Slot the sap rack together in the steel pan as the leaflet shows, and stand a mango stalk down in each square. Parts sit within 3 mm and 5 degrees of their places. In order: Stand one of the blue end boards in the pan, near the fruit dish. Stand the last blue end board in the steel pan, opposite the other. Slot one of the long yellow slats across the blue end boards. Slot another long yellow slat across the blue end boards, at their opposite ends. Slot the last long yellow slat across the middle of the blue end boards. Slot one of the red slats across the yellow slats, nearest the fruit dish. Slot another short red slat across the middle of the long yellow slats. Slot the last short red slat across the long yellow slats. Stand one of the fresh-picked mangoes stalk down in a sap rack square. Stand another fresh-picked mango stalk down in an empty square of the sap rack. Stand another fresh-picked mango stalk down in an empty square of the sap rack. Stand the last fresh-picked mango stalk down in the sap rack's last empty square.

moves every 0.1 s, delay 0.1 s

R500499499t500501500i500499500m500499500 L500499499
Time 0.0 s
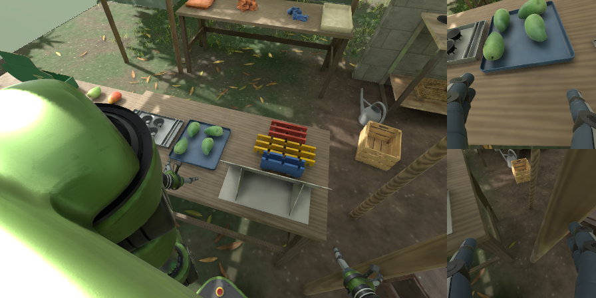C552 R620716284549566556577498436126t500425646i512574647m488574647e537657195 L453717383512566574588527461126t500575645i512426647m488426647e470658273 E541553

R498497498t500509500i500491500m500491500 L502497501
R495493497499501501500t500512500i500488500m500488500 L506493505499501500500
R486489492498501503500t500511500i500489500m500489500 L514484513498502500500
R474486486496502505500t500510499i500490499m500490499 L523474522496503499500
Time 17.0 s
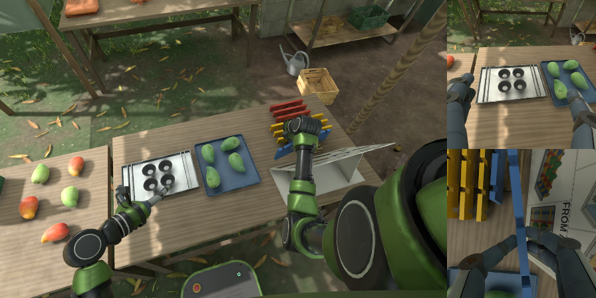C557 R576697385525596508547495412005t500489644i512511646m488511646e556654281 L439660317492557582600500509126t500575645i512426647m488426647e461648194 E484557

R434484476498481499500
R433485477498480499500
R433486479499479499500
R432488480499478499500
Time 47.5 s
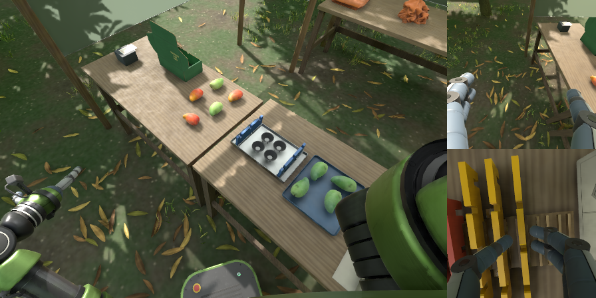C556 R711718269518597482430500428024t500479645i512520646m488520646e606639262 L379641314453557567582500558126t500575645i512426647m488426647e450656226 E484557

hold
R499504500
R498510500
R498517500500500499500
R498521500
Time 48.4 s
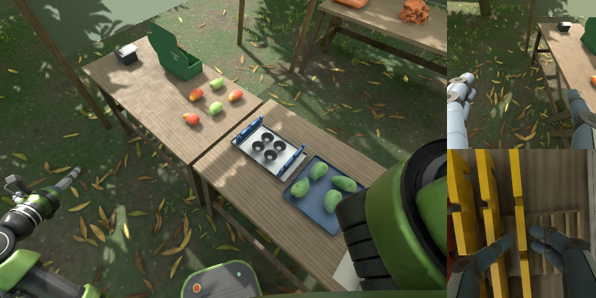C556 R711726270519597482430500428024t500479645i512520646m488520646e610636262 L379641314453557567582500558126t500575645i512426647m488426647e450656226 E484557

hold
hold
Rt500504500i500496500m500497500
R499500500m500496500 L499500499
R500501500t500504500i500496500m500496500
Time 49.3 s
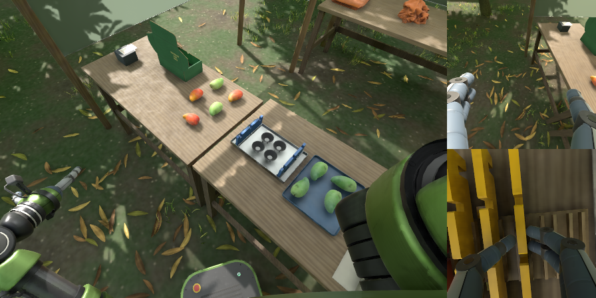C556 R711728270519597482430500428013t500485645i512514646m488515646e611634263 L379641314453557567582500558126t500575645i512426647m488426647e450656226 E484557

Rt500499500i500495500m500496500
Rt500501500i500499500m500499500
Rt500511495i500493497m500493497
Rt500521489i500486493m500486493
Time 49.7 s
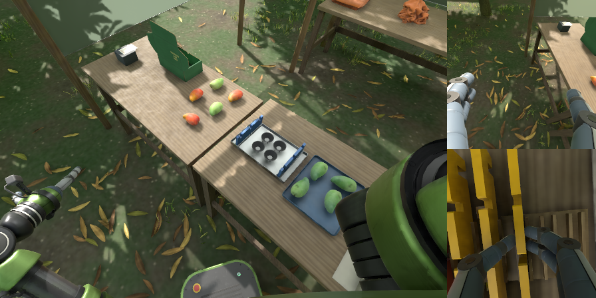C556 R711728270519597482430500428009t500485646i512512647m488512647e611634263 L379641314453557567582500558126t500575645i512426647m488426647e450656226 E484557

R499497500t500527485i500480490m500481491
R500491500t500525486
R499484500t500524487i500480490m500481491
R499475501500499500500
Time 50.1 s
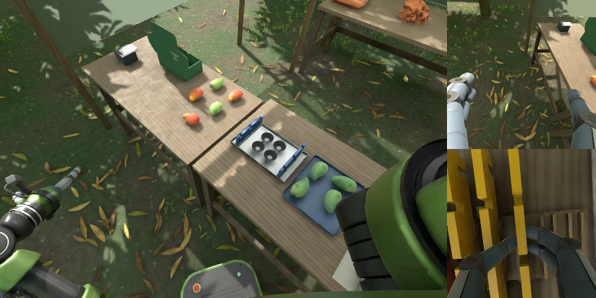C556 R710728270519597482430500428005t500489644i512512646m488512646e611635262 L379641314453557567582500558126t500575645i512426647m488426647e450656226 E484557

R497467504500497500500
R493459514500491500500
R488454525499485500500
R482456536499480501500
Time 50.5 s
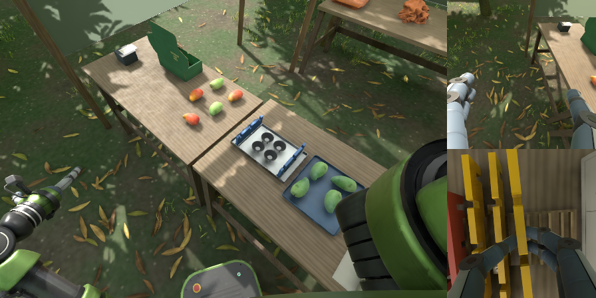C556 R710719271520596483433500426005t500489644i512511646m488512646e605639262 L379641314453557567582500558126t500575645i512426647m488426647e450656226 E484557

R479462541499477501500
R476469544499476501500
R475474545499475501500
R473477546499475501500
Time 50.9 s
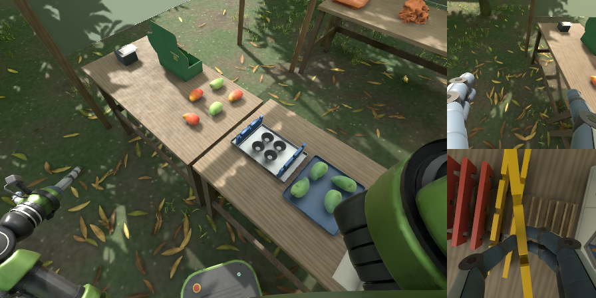C556 R703705286523596487456499410005t500489644i512511646m488512646e598644265 L379641314453557567582500558126t500575645i512426647m488426647e450656226 E484557

R471479547499475501500
R469481547499476501500
R467483547499476500500
R465485548499476500500
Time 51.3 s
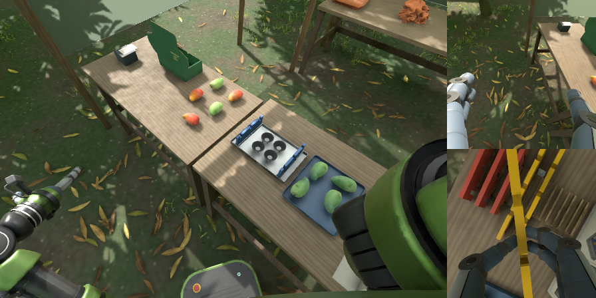C556 R694698302526596492483497402005t500489644i512511646m488512646e593646268 L379641314453557567582500558126t500575645i512426647m488426647e450656226 E484557

R463486548499476500500
R461487549499476501500t500523488i500480490
R459488549499475501500
R456489548499475501500
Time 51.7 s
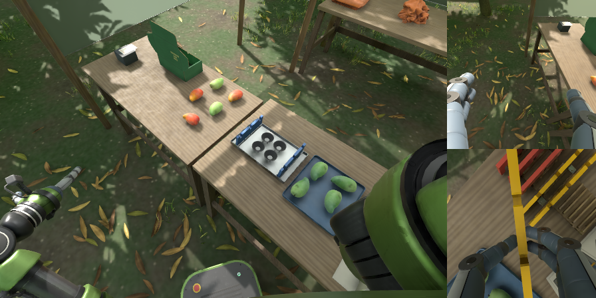C556 R682694319527596498511495401005t500489644i512511646m488512646e589648272 L379641314453557567582500558126t500575645i512426647m488426647e450656226 E484557

R458490545500477500500
R469493532500484500500
R483496516
R494498504500497501500
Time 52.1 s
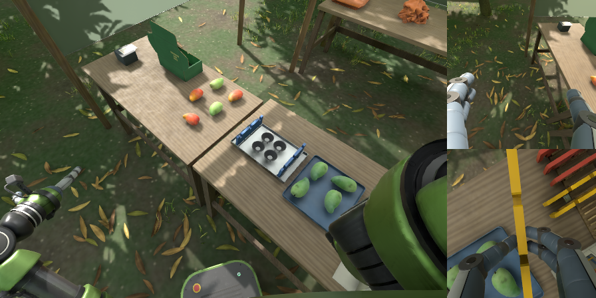C557 R670691333527596504534494406005t500489644i512511646m488512646e585649275 L379641314453557567582500558126t500575645i512426647m488426647e450656226 E484557

hold
hold
hold
hold
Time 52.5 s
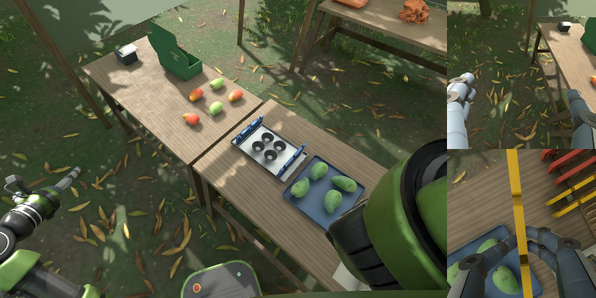C556 R669691334526596504536494407005t500489644i512511646m488512646e585649276 L379641314453557567582500558126t500575645i512426647m488426647e450656226 E484557

R483496514500492500500
R467494529500484500500
R452494542499478500500
R447494545499476500500
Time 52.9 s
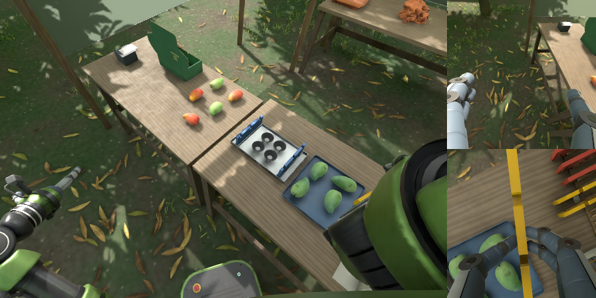C556 R663690339526596507545494411005t500489644i512511646m488512646e583649277 L379641314453557567582500558126t500575645i512426647m488426647e450656226 E484557

R446495544499476500500
R445495543500475500500
R444497541500476500500
R443497539500476500500
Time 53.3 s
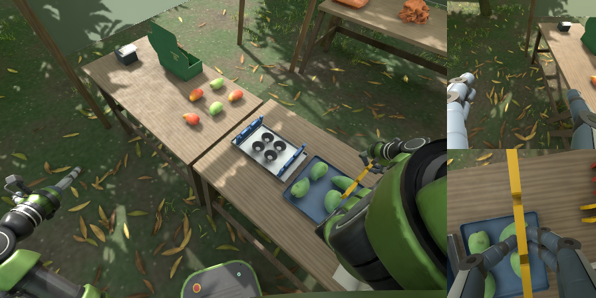C557 R646689355524596512568493427005t500489644i512511646m488512646e579650281 L379641314453557567582500558126t500575645i512426647m488426647e450656226 E484557

R442499537500476500500
R441500536500475500500
R440501534500475500500
R440501532500475500500
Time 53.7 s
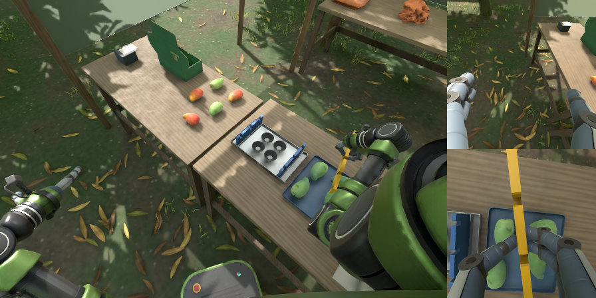C557 R627689368520596518585492449005t500489644i512511646m488512646e575650285 L379641314453557567582500558126t500575645i512426647m488426647e450656226 E484557

R440501530500476500500t500522489i500479489m500480490
R441502528500476501500
R441503525500476501500
R442503523500476501500
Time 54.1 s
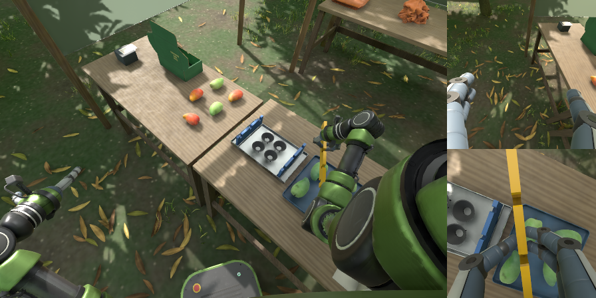C557 R607690379514596523596492474005t500488644i512511646m488511646e571650289 L379641313453557567582500558126t500575645i512426647m488426647e451656226 E484557

R442504521500475500500
R443504520500475500500
R444506517499475501500
R445506516499476501500
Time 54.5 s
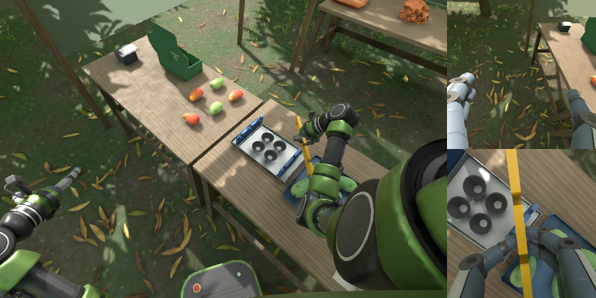C557 R590692385509596525600491499005t500488644i512511646m488511646e567649293 L379641313453557567582500558126t500575645i512426647m488426647e451656225 E484557

R446506513500476501500
R447506512500476501500
R449507509500476501500
R450508509500476501500
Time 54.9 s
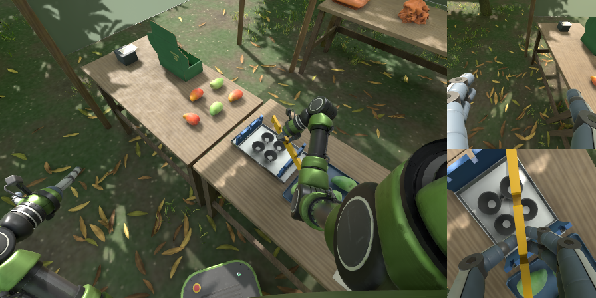C557 R570695391500597526595492530005t500488644i512511646m488511646e563647298 L379641313453557567582500558126t500575645i512426647m488426647e451656225 E484557

R452509507499475501500
R453510505499475501500
R457510504499477501500
R462512502500479501500
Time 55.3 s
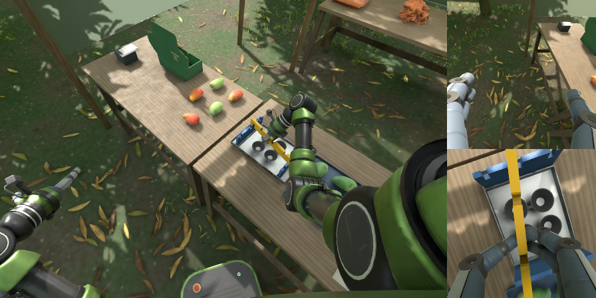C557 R556698394493597524585493553005t500488644i512511646m488511646e559644305 L379641313453557567582500558126t500575645i512426647m488426647e451656225 E484557

R472511501500484500500
R482510499500489500500
R491506499
hold
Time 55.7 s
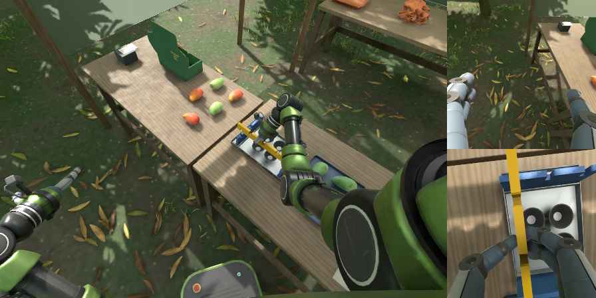C557 R544702395487597521571494570005t500488644i512511646m488511646e556642309 L380641313453557567582500558126t500575645i512426647m488426647e451656225 E484557

hold
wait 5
R501498498
hold
hold
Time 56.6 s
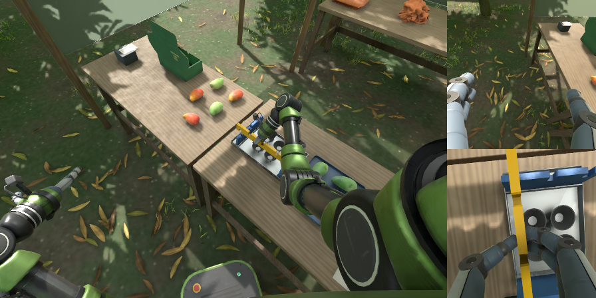C557 R544703395487597521571494570005t500488644i512511646m488511646e556642309 L379641313453557567582500558126t500575645i512426647m488426647e451656225 E484557

hold
hold
R500505499
R499511499
R499517499499500499500
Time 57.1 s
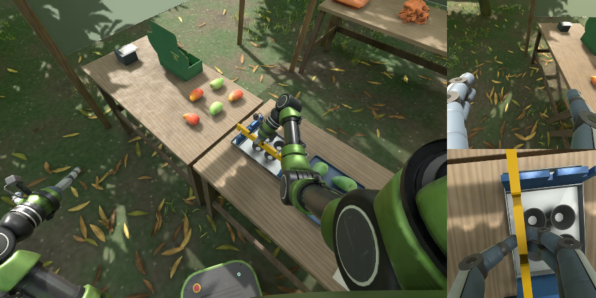C557 R544703395487597521571494570005t500488644i512511646m488511646e556642309 L379641313453557567582500558126t500575645i512426647m488426647e451656225 E484557

R499519499
R500520499
R500520499
R500519499
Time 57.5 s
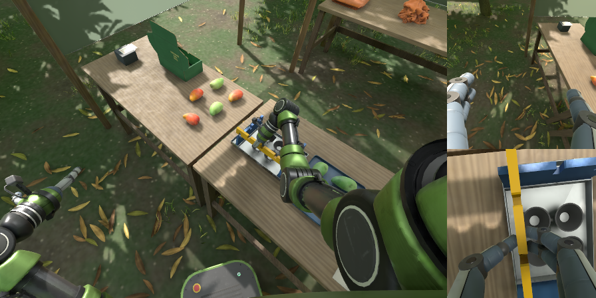C557 R544710395488597520571494570005t500488644i512511646m488511646e556641310 L379641313453557567582500558126t500575645i512426647m488426647e451656225 E484557

R500518499
R500516498t500521490m500479489
R500514498
R500512498
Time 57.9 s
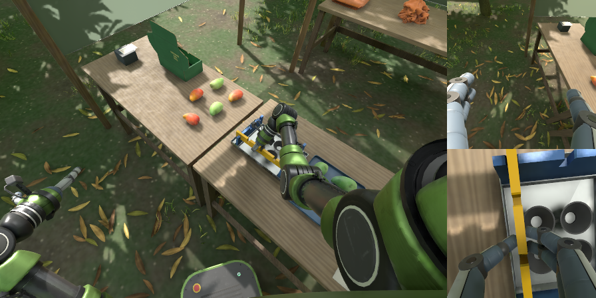C557 R544717395488597520571494570005t500488644i512511646m488511646e556640312 L379641313453557567582500558126t500575645i512426647m488426647e451656225 E484557

R500509499
R500505499
hold
R500501499
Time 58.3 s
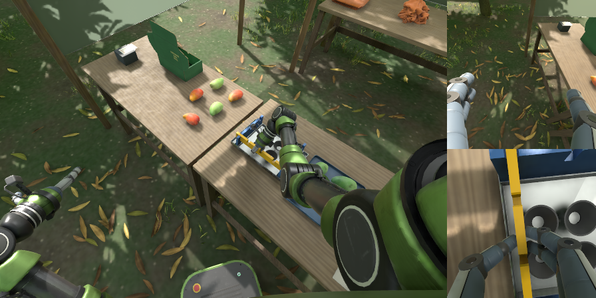C557 R544720395488597520571494570005t500488644i512511646m488511646e556639313 L379641313453557567582500558126t500575645i512426647m488426647e451656225 E484557

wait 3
Rt500511495i500489495m500489495
R500500499t500501500i500499500m500499500
R500499499t500499500i500501500m500501500
R500498499t500498500i500503500m500503500
R500493499t500497500i500503500m500503500
R500487499t500494500i500507500m500506500
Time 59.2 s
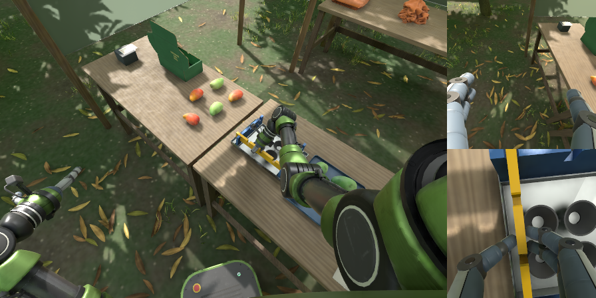C557 R544720395488597520571494570010t500486645i512513646m488513646e556639313 L379641313453557567582500558126t500575645i512426647m488426647e451656226 E484557

R503479498500501500500t500493500
R509476496499504501500m500505500
R524478492499510501500t500498500
R539483489498516501500
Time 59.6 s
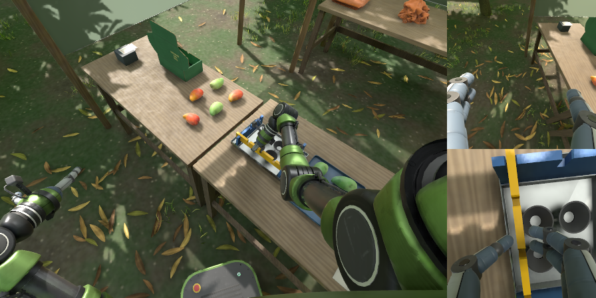C557 R544715395488597521571494570021t500480645i512519646m488518646e556640311 L379641313453557567582500558126t500575645i512426647m488426647e451656225 E484557

R553486486497521501500t500500501
R559489484497523501500
R563489483497524501500
R564490483497525501500
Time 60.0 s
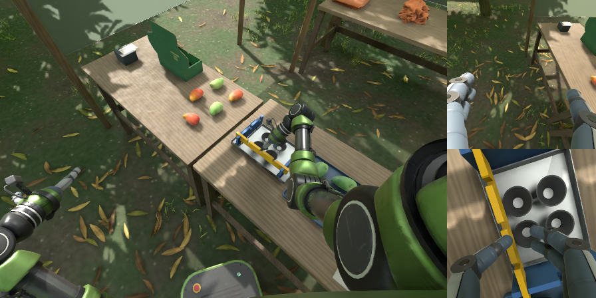C557 R560709391491598520585497553024t500479645i512520646m488520646e561644305 L379641313453557567582500558126t500575645i512426647m488426647e451656225 E484557

R565489483496525501500
R565490482496525501500
R565489482497525501500
R566489482497525500500
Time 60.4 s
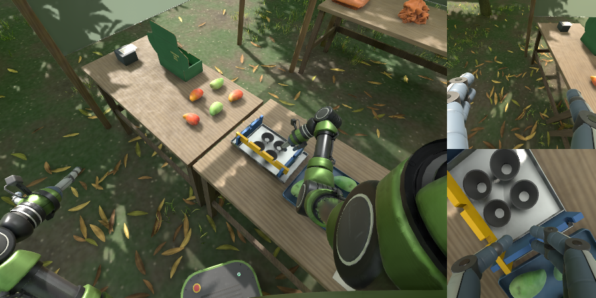C557 R581706385495598518596500527024t500479646i512520646m488520646e568645300 L379641313453557567582500558126t500575645i512426647m488426647e451656225 E484557

R566487482497525500500
R567487482497525501500
R567486481497525501500
R567486481497524501500
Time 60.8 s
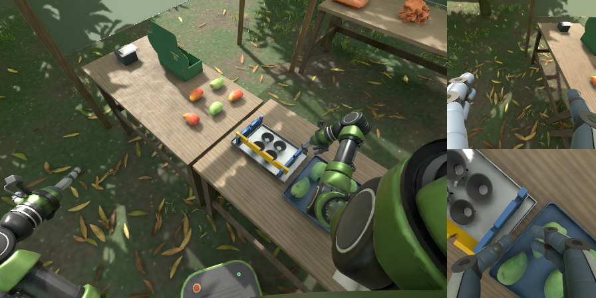C557 R603702379499599515600502498024t500479646i512520646m488520646e576645297 L379641313453557567582500558126t500575645i512426647m488426647e451656226 E484557

R567485481497524501500
R566484482497525501500
R566484481497525501500
R566483481497525500500
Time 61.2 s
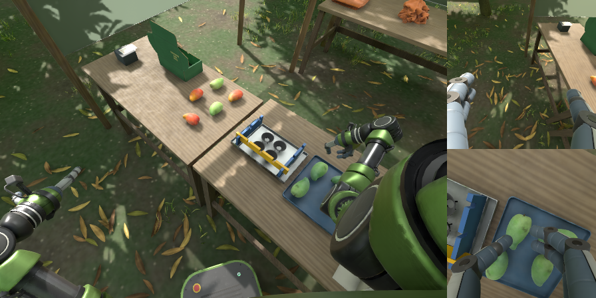C557 R626698373500599512595503470024t500479646i512520646m488520646e585642297 L379641313453557567582500558126t500575645i512426647m488426647e450656226 E484557

R566483481497525500500
R565483481497525500500
R564482481497525500500
R564481481497525500500
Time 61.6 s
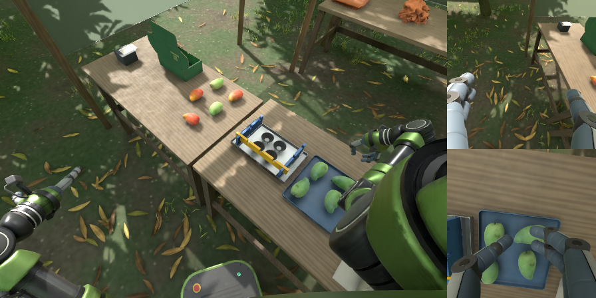C557 R645694368502600508585503447024t500479646i512520646m488520646e595636297 L379641314453557567582500558126t500575645i512426647m488426647e450656226 E484557

R563480482497524500500
R562479482497524501500
R557480483497523501500
R552481484498522500500
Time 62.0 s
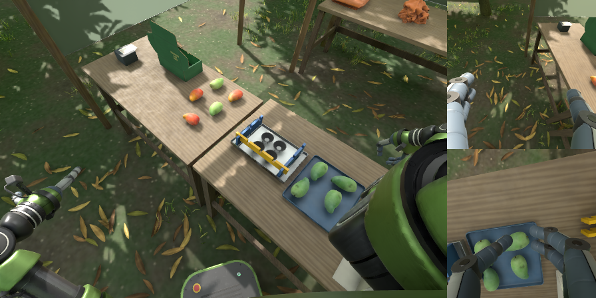C557 R669687361503600503564501423024t500479646i512520646m488520646e607627297 L379641314453557567582500558126t500575645i512426647m488426647e450656226 E484557

R539485487498517500500
R527488490499512499500
R513493495
R505496497
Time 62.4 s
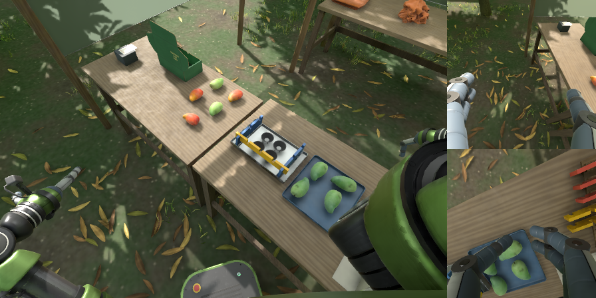C557 R684682357502600500546499411024t500479646i512520646m488520646e616618297 L379641314453557567582500558126t500575645i512426647m488426647e450656226 E484557

hold
hold
hold
hold
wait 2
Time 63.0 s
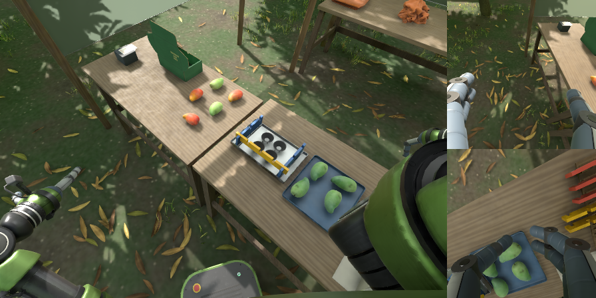C557 R685681356503600500544499410024t500479646i512520646m488520646e617617297 L379641314453557567582500558126t500575645i512426647m488426647e450656226 E484557

R498500499 L499501498
R498505499e500505500 L499506498e501506500
R498512498e500513500 L499513498e501513500
R499520498e501520500 L499521499e501521499
R500527498e501523501 L499528499e502525498
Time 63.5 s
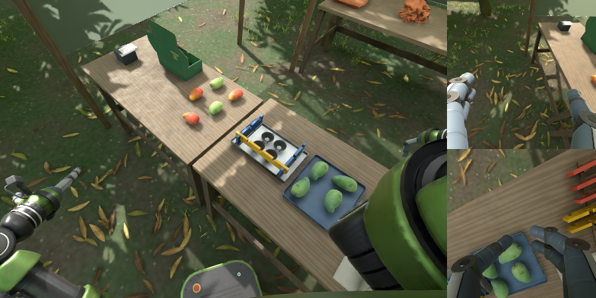C556 R685682356503600500544499410024t500479646i512520646m488520646e617617297 L379641313453557567582500558126t500575645i512426647m488426647e450656226 E484557

R500530499e502524501 L499531499e503526498
R499529499e501525501 L499530498e503527498
R499526499e501525501 L499528498e501526499
R499525499e501525501 L499526498e501526499
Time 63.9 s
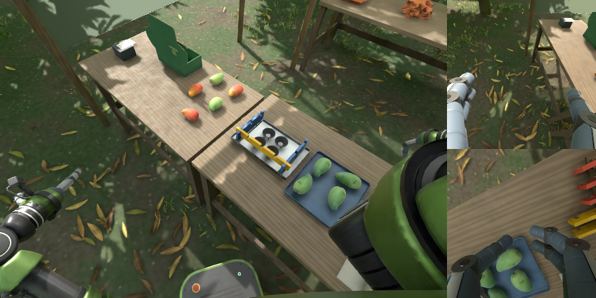C557 R685683356503600500544499410024t500479646i512520646m488520646e617616297 L379642313453557567582500558126t500575645i512426647m488426647e451655225 E484557

R499523498e501525500 L499525499e500526500
R499524498e501525500 L499525499e500526500
R499524498e501525500 L499525499e500526500
R499525499e501525501 L499525498e500526500
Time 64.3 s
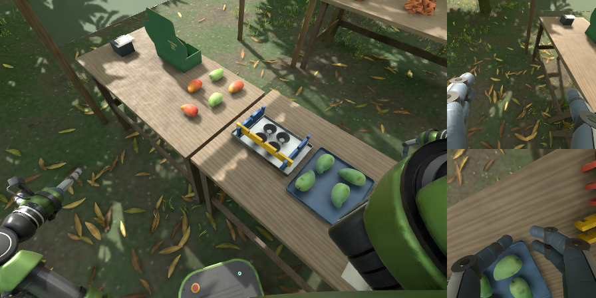C557 R685683356503600500544499410024t500479646i512520646m488520646e617616297 L379643314453557567582500558126t500575645i512426647m488426647e451655225 E484557

R499524499e501525501 L500525498e500526500
R499523499e501525501 L500525498e500526500
R499524499e501525500 L499525499e500526500
R499524499e501525500 L499525499e500526500
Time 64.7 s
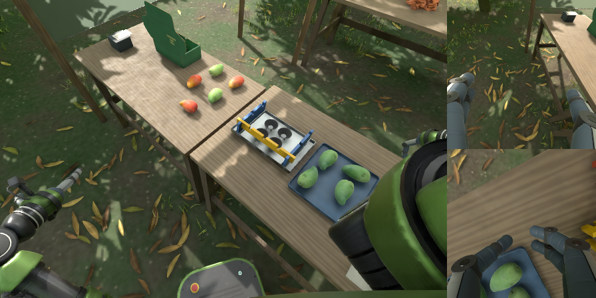C557 R685683356503600500544499410024t500479646i512520646m488520646e617616297 L379642313453557567582500558126t500575645i512426647m488426647e451655225 E484557

R499522499e501525500 L499523499e498526501
R499516499e500525500 L499518499e496526502
R499509498e500517500 L499511499e497518502
hold
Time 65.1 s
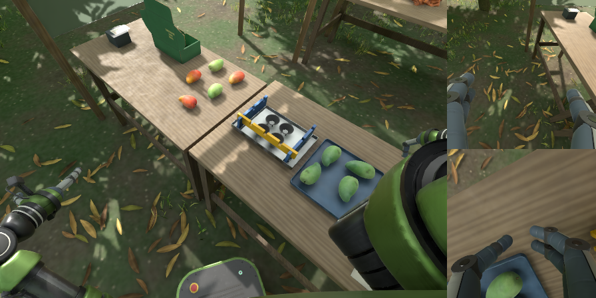C557 R685682356503600500544499410024t500479646i512520646m488520646e617616297 L379641314453557567582500558126t500575645i512426647m488426647e451655225 E484557

R499500498 L499501498
hold
hold
hold
